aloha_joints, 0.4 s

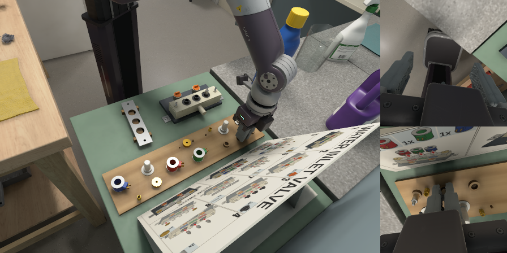R joints 11 72 15 46 0 47 17, 582 -292 33, -1 0 -100, -47 -88 0, 9. L joints -22 29 14 107 0 30 22, 411 49 186, 0 0 -100, 0 -100 0, 94. Torso joints 835. Base. Camera 580 -714 536, -22 57 -79, 87 49 11
[-0.380, 0.505, 0.253, 1.866, -0.001, 0.518, 0.381, 1.00, 0.195, 1.263, 0.262, 0.803, -0.002, 0.822, 0.295, 0.09, 0.835, 0.000, 0.000, 0.000]

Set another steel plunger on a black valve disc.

[-0.380, 0.505, 0.253, 1.866, -0.001, 0.517, 0.381, 1.00, 0.194, 1.238, 0.265, 0.818, -0.002, 0.827, 0.294, 0.00, 0.835, 0.000, 0.000, 0.000]
